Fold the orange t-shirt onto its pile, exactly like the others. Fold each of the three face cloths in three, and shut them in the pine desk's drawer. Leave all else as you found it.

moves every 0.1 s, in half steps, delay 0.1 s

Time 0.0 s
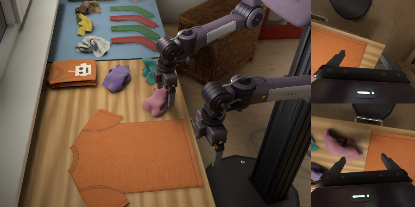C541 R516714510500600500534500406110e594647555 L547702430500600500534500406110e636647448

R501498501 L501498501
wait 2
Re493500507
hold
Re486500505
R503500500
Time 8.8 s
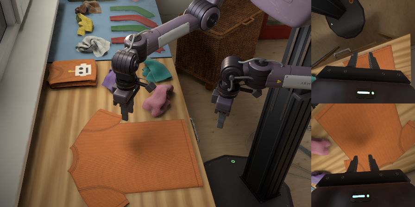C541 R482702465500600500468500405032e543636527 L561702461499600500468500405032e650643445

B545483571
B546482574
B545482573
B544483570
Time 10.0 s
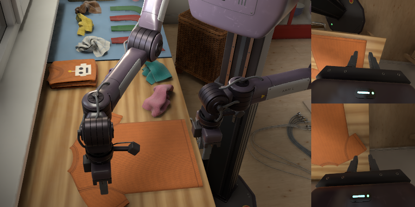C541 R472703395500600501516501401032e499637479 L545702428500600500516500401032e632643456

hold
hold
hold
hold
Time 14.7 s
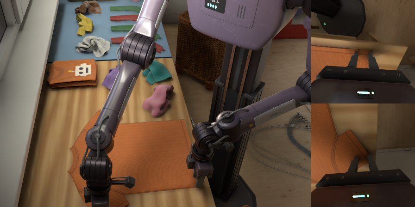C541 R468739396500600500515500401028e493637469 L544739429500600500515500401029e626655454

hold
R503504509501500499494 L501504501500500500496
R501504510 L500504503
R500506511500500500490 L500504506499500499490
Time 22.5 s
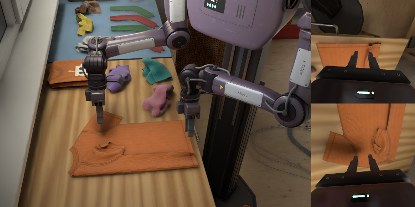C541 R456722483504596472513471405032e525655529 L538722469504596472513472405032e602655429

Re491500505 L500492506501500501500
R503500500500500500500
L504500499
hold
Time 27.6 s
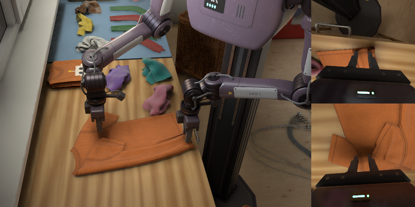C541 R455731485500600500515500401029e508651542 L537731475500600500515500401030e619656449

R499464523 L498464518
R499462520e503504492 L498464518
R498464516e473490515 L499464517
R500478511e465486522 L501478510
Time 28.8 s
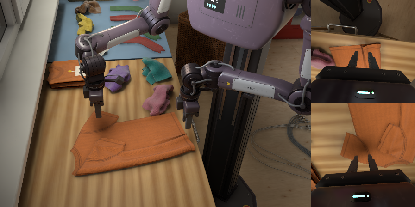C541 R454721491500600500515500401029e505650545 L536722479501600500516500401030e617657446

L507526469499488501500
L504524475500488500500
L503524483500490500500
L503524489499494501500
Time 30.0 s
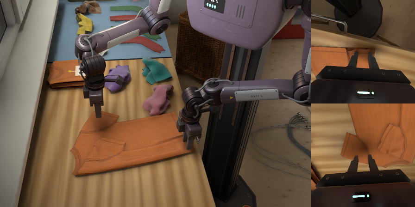C541 R454721491500600500515500401029e505650545 L538738469500600500527500404030e621656454

hold
hold
L501500499
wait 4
L500500500
L500502500
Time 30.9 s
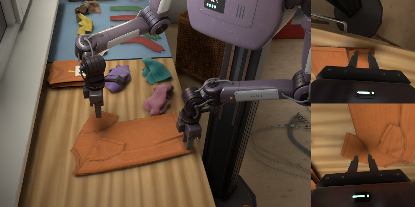C541 R454721491500600500515500401029e505650545 L538738469500600500527500404030e621656454

hold
L503500500
L503500500
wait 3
L502502496
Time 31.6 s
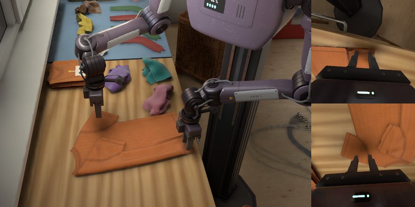C541 R454721491500600500515500401029e505650545 L537738469500600500527500404030e621656454

L505502490
L506500486500502500500
L506500483500504500500
L503502480500506500500
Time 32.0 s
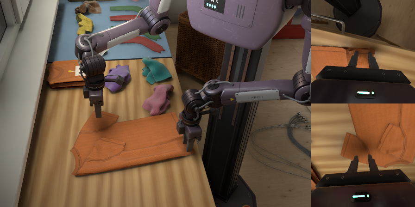C541 R454721491500600500515500401029e505650545 L538738467500600500526500404030e622656454

L505502479500506500500
L506502478500504500500
L506502475500504500500
L506502475500506500500
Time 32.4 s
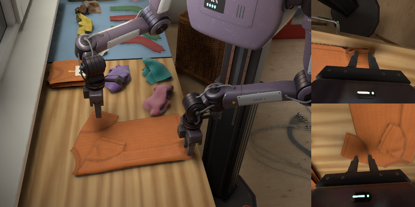C541 R454721491500600500515500401029e505650545 L538739462500600500523500403030e623656454

L505502473500506500500
L504500475500506500500
L505500476500506500500
L505502479
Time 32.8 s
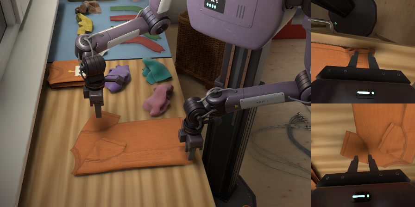C541 R454721491500600500515500401029e505650545 L539739456500600501518501402030e624655454

L505502482500504500500
L505500485
L505502485499502499500
L503502492
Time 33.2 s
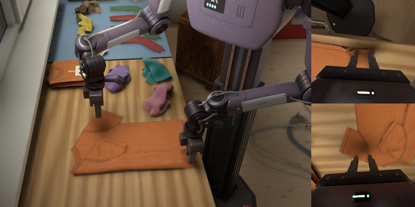C541 R454721491500600500515500401029e505650545 L539739452500600501515500401030e625655453

L502500496499502501500
hold
hold
R503502509 L503482503500500500500
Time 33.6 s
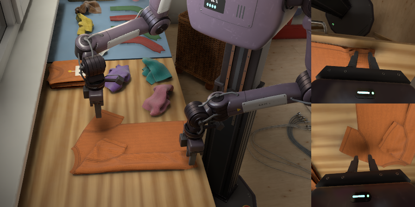C541 R454721491500600500515500401029e505650545 L539739452500600500515500401030e625655453

R502504517e495488521 L501464507500500500497
R504504519e495486524 L502460511500500500496
R504504519 L501464516
R502506520 L501470524
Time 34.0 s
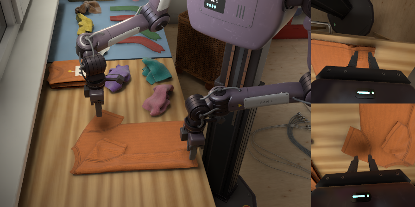C541 R454722494500600500515500401029e505648549 L539731454500600500515500401028e627655451

R502506520 L499476534
R502504517 L499480545
R502504517 L498482557
R502506520 L498484565
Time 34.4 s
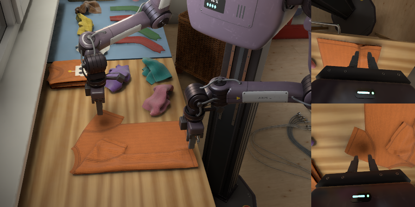C541 R454724498500600500515500401029e507647552 L539726463500600500515500401026e625655447

R502506520 L495486568
R501504518 L496490566
R504504519 L498492562
R504506519 L498498554
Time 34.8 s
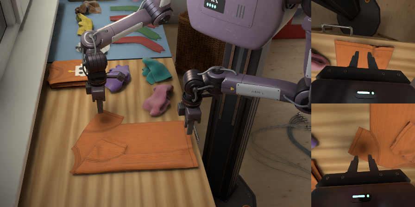C541 R454725502500600500515500401029e508645554 L538724476500600500515500401026e621656445

R502506517 L497502549
R502504520 L497506547
R502504520 L499508545
R502506517 L499512542
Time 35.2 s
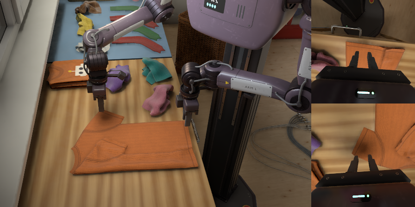C541 R454727506500600500515500401029e509644557 L537725487500600500515500401026e615657447

R504506519500502500497 L497516541
R504504519 L499518540
R502504517 L499520537
R502502511 L499512523
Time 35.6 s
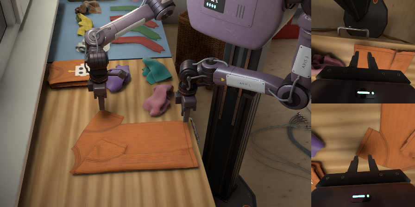C541 R454728510500600500514500401029e510642559 L536729496500600500515500401026e611657451

hold
hold
hold
hold
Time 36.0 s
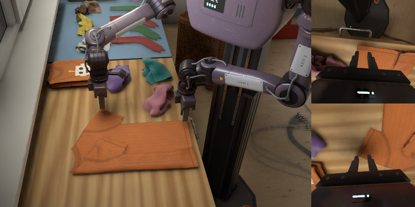C541 R454728511500600500514500401026e511642560 L536730498500600500515500401026e610657453

L503500500
hold
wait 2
R500510500 L501508501
R497522500 L503520503
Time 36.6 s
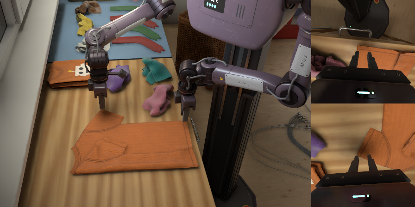C541 R454729511500600500514500401026e511642560 L536730498500600500515500401026e610657453

R493530501 L503526503
R490534501 L503528503500502500500
R493530501500498500500 L503526503
R494524500 L503522503
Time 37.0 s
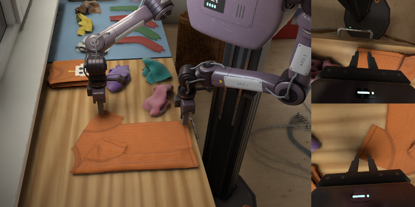C541 R452737511501600500514500401026e508642558 L536737498501600500514500401026e610657456

R497512500 L503512503
R500502500
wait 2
R503500500
R503502500 L503502500
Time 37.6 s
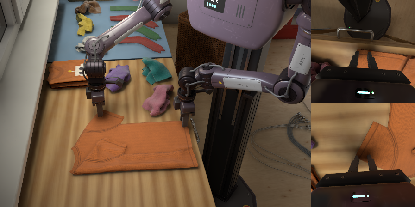C541 R452738511500600500515500401026e507643558 L536739499500600500514500401026e610657457

R503504500
R503504500
L501500499
R503504500 L501502499
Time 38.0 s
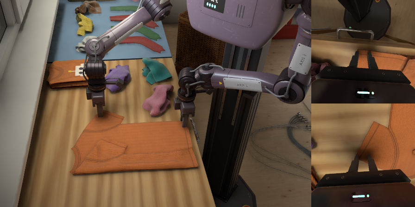C541 R452739511500600500515500401026e507643558 L536739499500600500514500401026e610657457

hold
R503502500 L501502501
R501502499500500500495 L501502499500500500495
R503502497 L503502497
R503502494500500500490 L503504494499500501490
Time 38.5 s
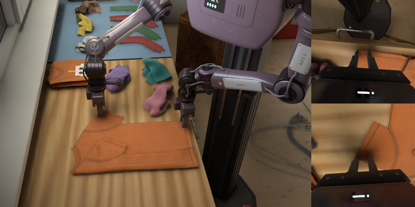C541 R452739511500600500515500401026e507643558 L536739499500600500514500401026e610657457

L503504494
R503502494501500501494 L503502494500500500495
R503502494 L502502493
R503504494500500500494 L502504493500500500494
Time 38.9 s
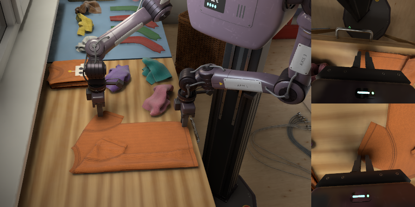C541 R452739510500600500515500401012e507643558 L536739498500600500514500401012e610657457

R504504493500500500494 L503504492500500500494
R504504493500500500495 L504502493500500500495
L503504494
hold
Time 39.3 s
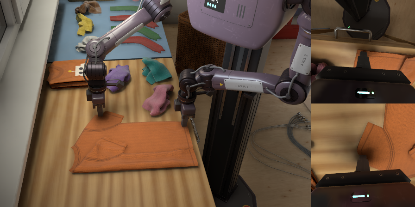C541 R452739509500600500515500401000e507643557 L536739497500600500514500401000e611657456

hold
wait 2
R503494500500502500500 L503494497
R503486500499502499536 L503484497500498500536
R501484501 L501484499
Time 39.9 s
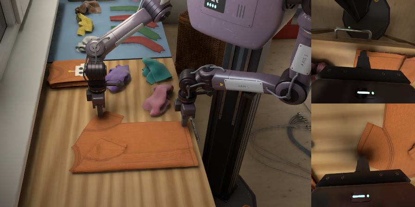C541 R452739509500600500515500401000e507643557 L536739496500600500514500401000e611657456

R501486501 L503488500
L503494500
hold
hold
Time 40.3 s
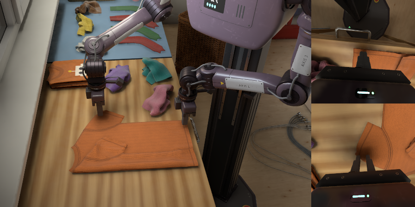C541 R452737509500600500514500401025e508643557 L537736496500600500515500401006e611657455

hold
hold
R504502499 L500504503501500501500
R507506499 L500508506
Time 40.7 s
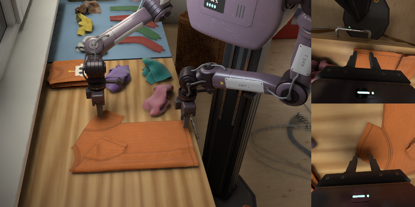C541 R452737509500600500514500401036e508643557 L536736496500600500515500401036e611657455

R508508500501500501500 L500510508
R507508499 L500510508
hold
hold
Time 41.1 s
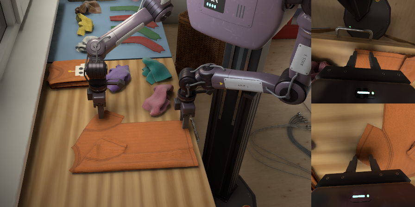C541 R453738509500600500514500401036e508643557 L536738498500600500515500401036e610657457

R503498500
L503500500500502500500
hold
R503502500 L501502501
